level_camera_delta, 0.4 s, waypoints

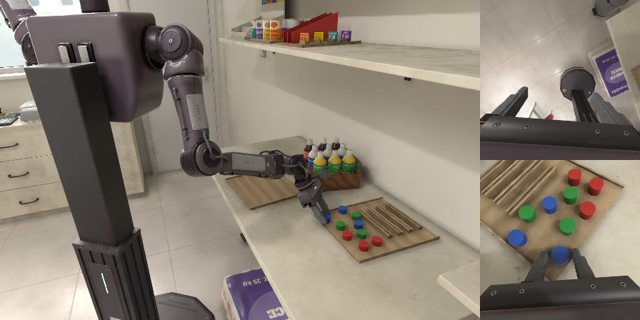R 271 623 854, 50 82 -28, -50 0 -87, 42. L -568 140 1333, 0 100 0, 96 0 -27, 110. Base. Camera 647, -2 42 91, 100 4 0

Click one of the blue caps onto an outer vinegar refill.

R500500500500500500458 L500500500 B500500500
